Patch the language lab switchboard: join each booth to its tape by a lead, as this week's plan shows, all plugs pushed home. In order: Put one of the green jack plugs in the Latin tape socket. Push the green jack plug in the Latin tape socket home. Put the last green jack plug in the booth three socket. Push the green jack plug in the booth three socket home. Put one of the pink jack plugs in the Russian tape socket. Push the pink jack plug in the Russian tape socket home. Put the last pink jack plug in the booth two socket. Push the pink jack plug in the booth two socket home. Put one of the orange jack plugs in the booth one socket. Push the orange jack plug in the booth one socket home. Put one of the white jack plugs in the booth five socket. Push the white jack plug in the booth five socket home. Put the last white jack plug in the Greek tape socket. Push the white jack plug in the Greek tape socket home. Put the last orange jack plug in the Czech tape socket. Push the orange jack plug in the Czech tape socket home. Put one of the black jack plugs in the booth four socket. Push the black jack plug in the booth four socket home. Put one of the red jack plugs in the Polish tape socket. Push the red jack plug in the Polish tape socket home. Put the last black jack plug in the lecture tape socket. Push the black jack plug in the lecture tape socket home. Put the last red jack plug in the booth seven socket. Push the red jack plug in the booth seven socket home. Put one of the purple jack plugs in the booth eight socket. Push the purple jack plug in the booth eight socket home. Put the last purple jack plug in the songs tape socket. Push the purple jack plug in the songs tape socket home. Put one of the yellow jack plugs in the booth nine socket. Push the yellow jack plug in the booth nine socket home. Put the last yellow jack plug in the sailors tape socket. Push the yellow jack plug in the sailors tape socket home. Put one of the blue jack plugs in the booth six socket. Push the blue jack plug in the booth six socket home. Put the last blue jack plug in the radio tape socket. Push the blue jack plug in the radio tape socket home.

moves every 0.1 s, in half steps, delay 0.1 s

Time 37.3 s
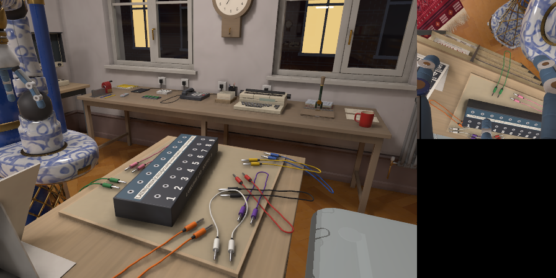C521 R372546429500600500548500587142t500418647i571541647m429541647e338481503

hold
R503504501500510500500t500506500i495497500m505497500
R508508502501524497500t500512500i490494500m510494500
R518516505500542493500t500511500i490494500m510494500
R526524507501560490500t500509499i491495499m509495499
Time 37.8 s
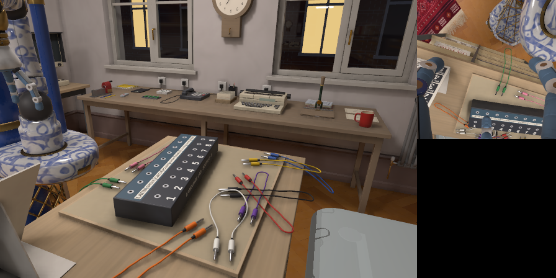C521 R374548429502600500563499577126t500429647i562535647m438535647e339481503

R529528507502572489500t500506500i491495500m509495500
R532530508504578488500t500505500i490495500m510495500
R532530508505580489500t500506500i490494500m510494500
R532530508507580488500t500507500i490494500m510494500
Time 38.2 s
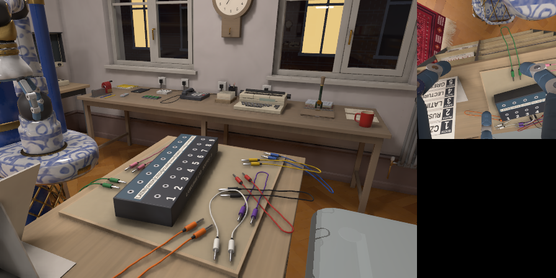C521 R380553431509600499592492538108t500435647i552530647m448530647e339481504

R533532507510580486500t500508500i490494500m510494500
R532530508510580486500t500508500i490494500m510494500
R532530508513580487500t500508500i490494500m510494500
R533530509514580486500t500508500i490494500m510494500
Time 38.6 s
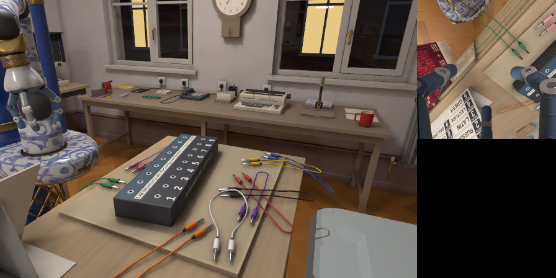C521 R388561433518598498594482470080t500446647i539522647m461522647e340481504

R533532507516578487500t500509500i489494500m511494500
R532530508517578486500t500510500i489494500m511494500
R532530508519578485500t500512500i489494500m511494500
R532530508520578487500t500512500i489494500m511494500
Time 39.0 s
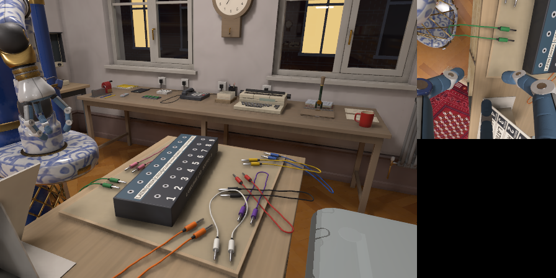C521 R395567434525597497564481426057t500456647i528516647m472516647e341481504

R532532508522578486500t500512500i495497500m505497500
R532532508523576484500t500513500i495497500m505497500
R532530508524576486500t500513500i497498500m503498500
R532530508526574485500t500504499i493496498m507496498
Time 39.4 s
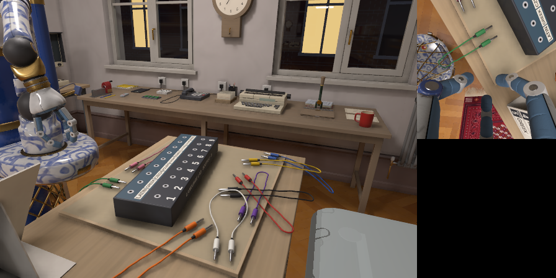C521 R402574436533594496511492401034t500472647i520512647m480512647e343481502

R532532508528574484500t500513494i480488490m520488490
R532532508531574485500t500502499i498499499m502499499
R532530508531574485500t500509497i492495496m508496496
R532530508532574483500t500496503i510506504m490506504
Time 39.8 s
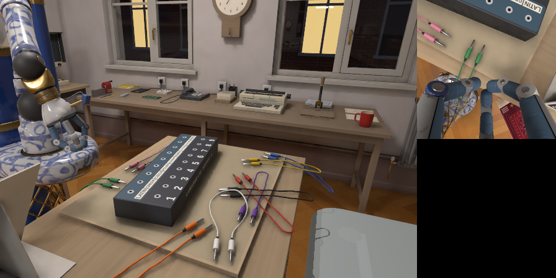C521 R409581437541591495456515411011t500481644i509506643m491505643e345481498

R532532508535572484500t500498502i508504503m492504503
R532538508535570484500
R533548509537570483500t500499501
R533560509538570485500
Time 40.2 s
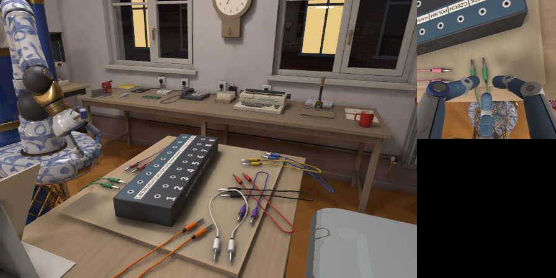C521 R418591439550587494419544461024t500479646i517510646m483510646e350481491

R531568506536562486500
R525570505532552486500
R515558504522538490500e524518436
R509538503511520495500
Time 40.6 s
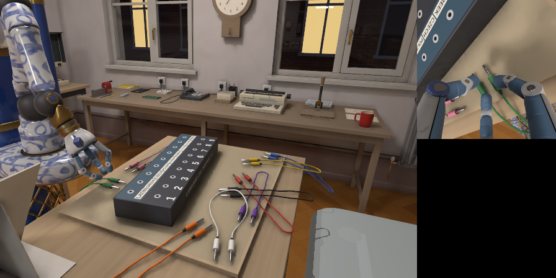C521 R423604441555584494416555503025t500479647i518510646m482510646e356484480

R504520502505508497500
hold
R499500498
hold
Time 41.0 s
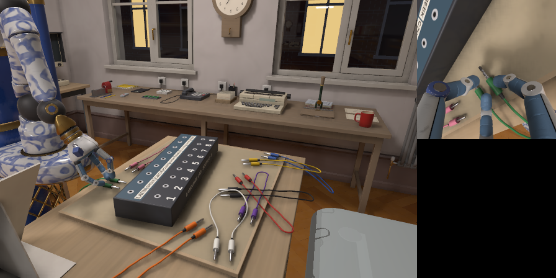C521 R424607441556583493418556510025t500479647i518510646m482510646e358486473

hold
R499504503
R497512507
R497518507500498500500
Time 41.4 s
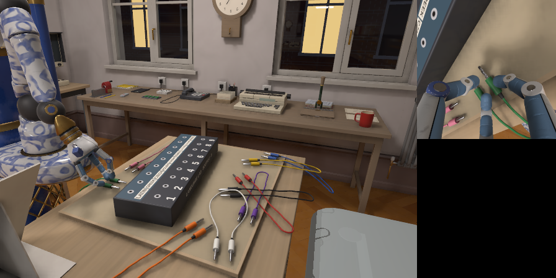C521 R423608441556583493418556510025t500479647i518510646m482510646e358486473

R501518504
R501516502
R500514500
hold
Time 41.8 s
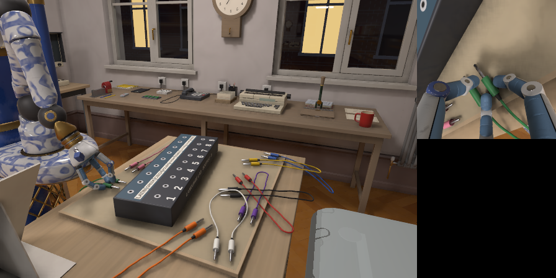C521 R423612442556583494418556510025t500479647i518510646m482510646e360487470

R500504500i500501501
Ri500502501m500502501
Rm500503501
Ri500504502m500504502
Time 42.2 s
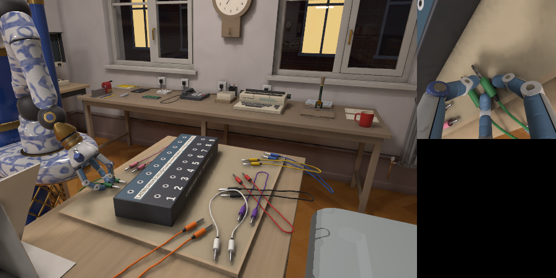C521 R423612442556583494418556510024t500479647i517508646m482508646e360487469

Ri498501501m503501501
Ri485493495m515494495
Ri484494494m516494494
Ri486495494
Ri488499495m511498495
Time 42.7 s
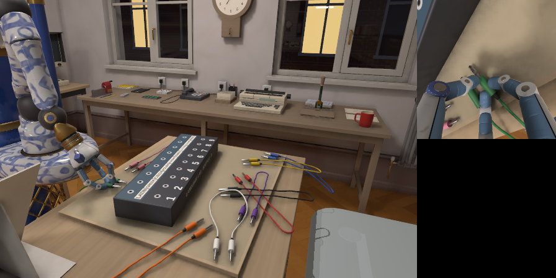C521 R423613442556583494418556510015t500479647i512503645m488505645e361488469

Ri489500496m511499496
hold
hold
Rm512498495
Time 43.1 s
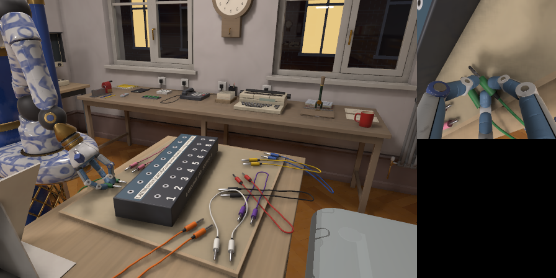C521 R423613442556583494418556510015t500479647i512504645m488505646e361488469

hold
hold
hold
hold
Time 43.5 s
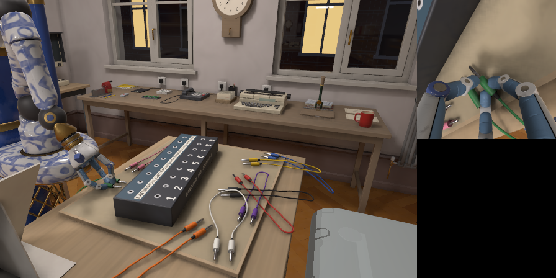C521 R423613442556583494418556510015t500479647i512504645m488505645e361488469

R500492500
R500482500498500501500
R501468497496496501500
R504456495488488501500
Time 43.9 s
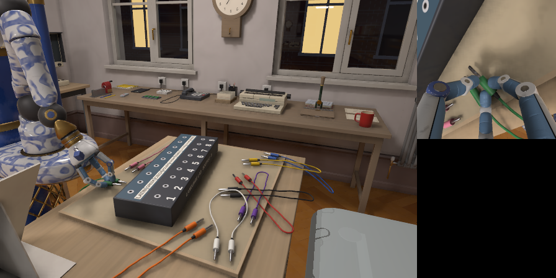C521 R423610442556583493418556509015t500479647i512504645m488505645e360487471

R511442491476474499500
R514436486466466499500
R509456489476476499500
R504484495
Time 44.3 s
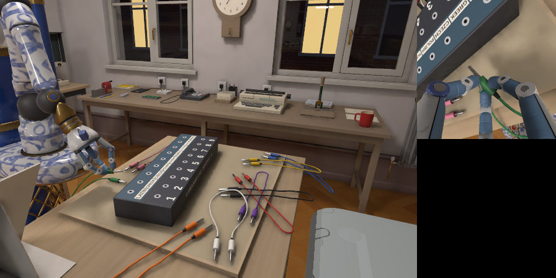C521 R425598440558581488419555483015t500479647i512504645m488505645e355483481

hold
hold
hold
hold
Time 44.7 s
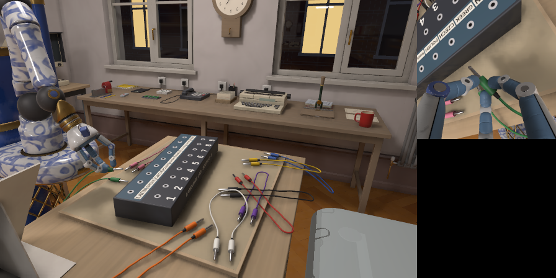C521 R426597439558581488419555481015t500479647i512504645m488505645e354483483

hold
R509472492475478502500
R518446481452454503500
R522448478444448506500
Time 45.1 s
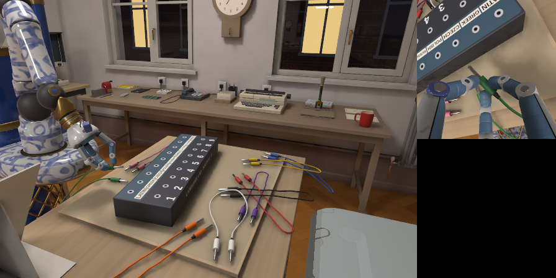C521 R427593438558580485421551465015t500479647i512504645m488505646e353482484

R522464476442448507500
R522474476442448510500
R521476477440450511500
R522478478440452514500
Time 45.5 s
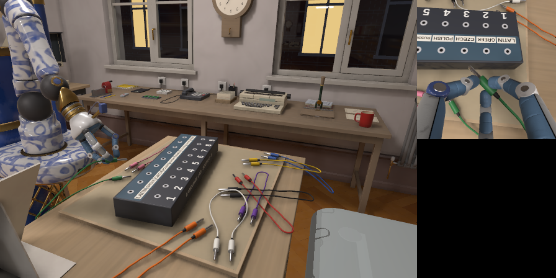C521 R432586432561575475442521421015t500479647i512504645m488505646e352482489

R522480478441452515500
R522484476440454518500
R522486476440456518500
R524490475441456520500
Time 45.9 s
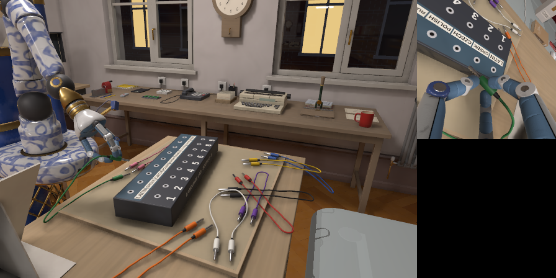C521 R437582427563569465473476407015t500479647i512504645m488505646e353482488

R524494472440458521500
R523500473443462523500
R521500474448468523500
R521502474451470520500
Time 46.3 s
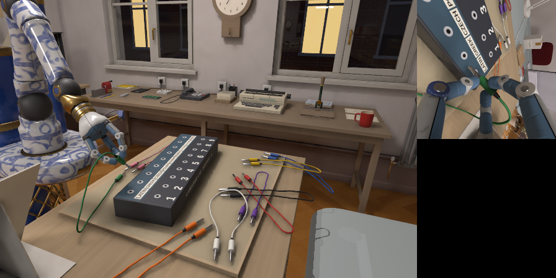C521 R443581420565561455510435425015t500479647i512504645m488505645e359483485

R524506475449470522500
R524508475449470524500
R522510478453474524500
R516516480462480518500e571524527
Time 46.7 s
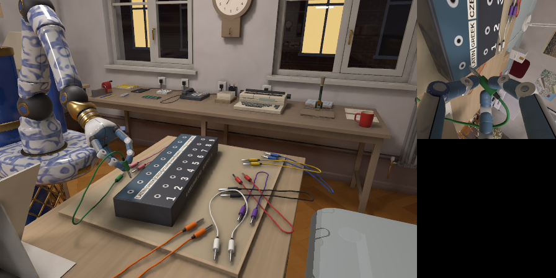C521 R447582415566556449534418454015t500479647i513504645m488505645e369485487

R511518488476488511500e559522523
R507516496489496505500e536514514
Re516508506
hold
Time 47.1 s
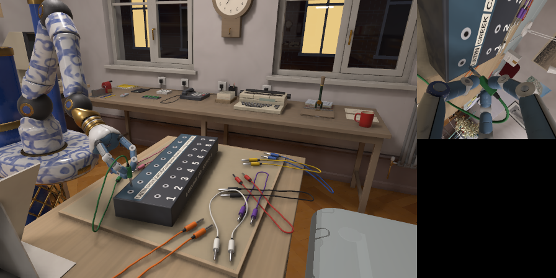C521 R449586413566553446543415469015t500479647i513504645m488505645e381490491

hold
hold
hold
hold
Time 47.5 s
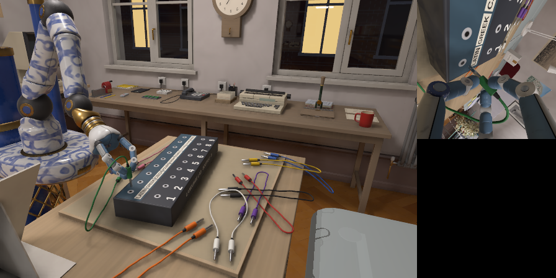C521 R449586413565553446543415469015t500479647i513504645m488505645e381490491

hold
hold
R500504500498500504500
R499508498497500507500e514504510
R500510500498500508500e515506512
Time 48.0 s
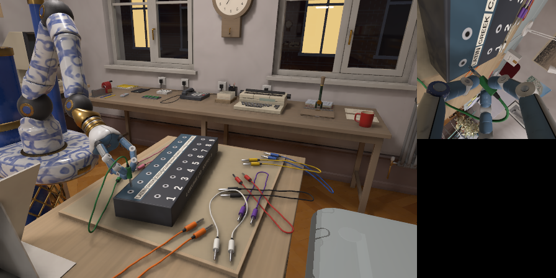C521 R449586413565553446544415470015t500479647i513504645m488505645e382490491

R500510500500500507500e515506512
R499508498e514508510
R499508498498500501500e514508507
R500508500e514508507
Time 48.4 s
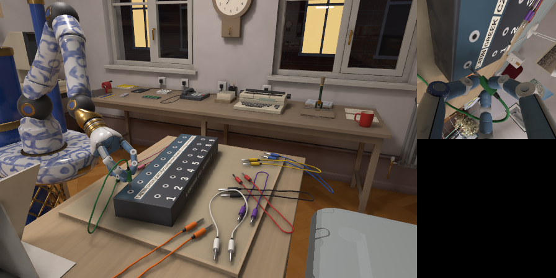C521 R449589413563556445548417470015t500479647i513504645m488505645e386492494

R500506500e513506508
R500506500e513506508
R498506501e512506507
Re506504506
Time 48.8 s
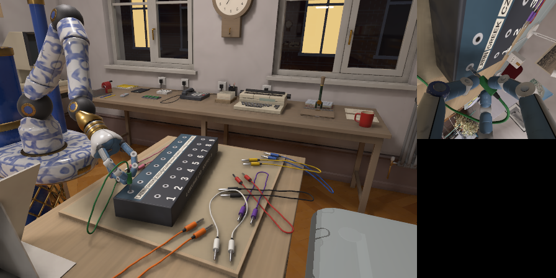C521 R449590413562556445548417471015t500479647i513504645m488505645e388493495

R500500500
hold
hold
R500504500498500501500
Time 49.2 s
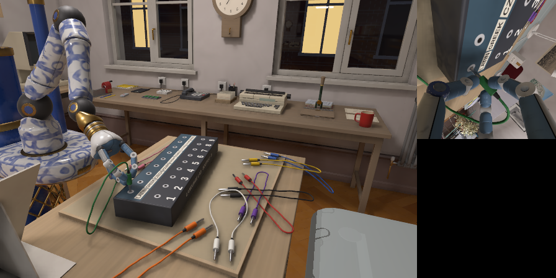C521 R449590413562555445548417471015t500479647i513504645m488505645e389494496

R500508500496500501500e522514514
R501512502e528518517
R499512503e523516513
R497514499e520514508
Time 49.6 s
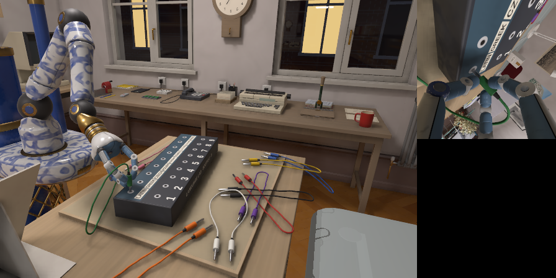C521 R449592413562555444548417472015t500479647i512504645m488506646e392496498

R499514498e519516507
R500510500e513510506
Re506504501
hold
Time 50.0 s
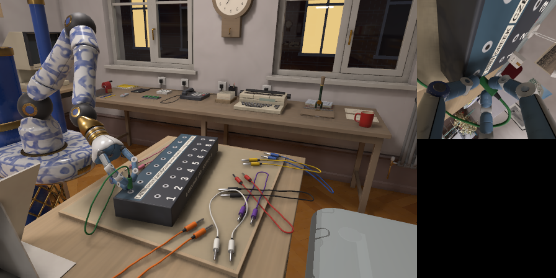C521 R449594413562554444548417472016t500479647i512505646m488506646e396498499

hold
hold
Ri509505499m491505499
hold
Ri509505498m491505498
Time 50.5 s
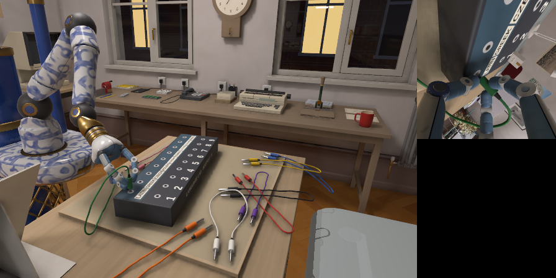C521 R449594413562554444548417472017t500479647i513506645m487507645e396498499

Ri507505500m493504500
Ri502502502m498501502
Ri499501502m501500502
Rm502499502
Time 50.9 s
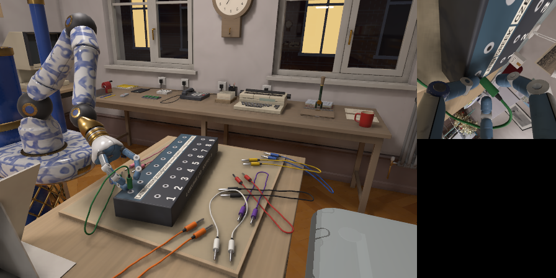C521 R449595413562555444548417472032t500479647i523512645m478513645e396499499

Ri498499501
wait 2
Ri499500500
hold
R502498499503500501500
R503488498512502504500e477484491
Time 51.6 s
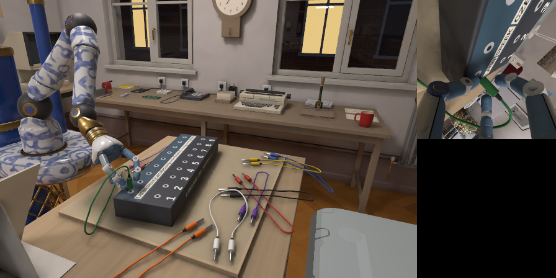C521 R449595413562555444548417472029t500479647i520511647m480512647e395498499

R503478498519504507500e456470481
R503474498523504509500e437460463
R504474495523504509500
R501480494513504506500
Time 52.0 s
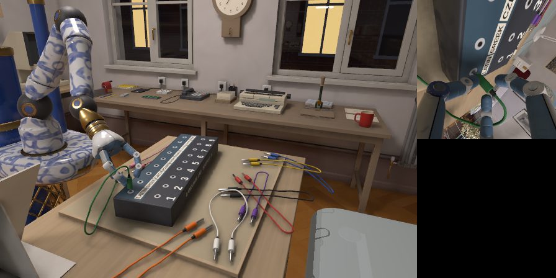C521 R450591413558564450551423461029t500479647i520511647m480512647e387493495

hold
hold
hold
Ri492495500m508495500
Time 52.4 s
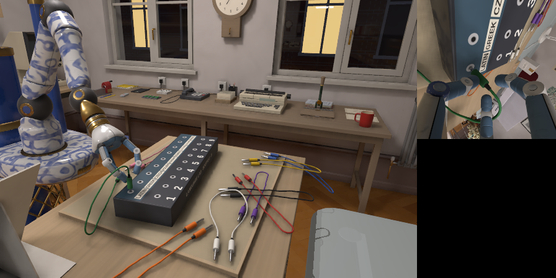C521 R450589413556568453552427456029t500479647i520511647m480512647e381490491

Ri489494500m511494500
Ri489494499m511494499
Ri489494497m511494497
hold
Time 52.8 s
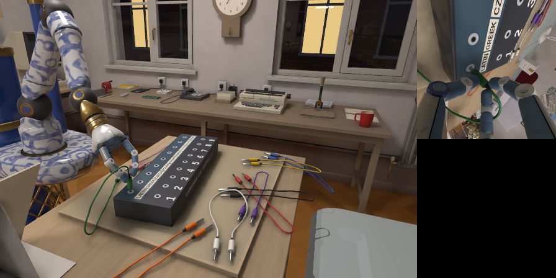C521 R450589413556568453552427456014t500479647i510506647m490506647e381490491

Ri491495496m509495496
R500500500i487493494m513493494
Ri484492491m516492491
Ri482492490m517493490
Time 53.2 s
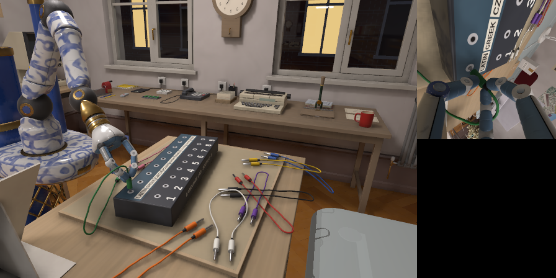C521 R450589413556568453552427456010t500479647i508503646m492503646e381490491

Ri480493488m519493488
Rt500502499i479494487m520494487
hold
hold
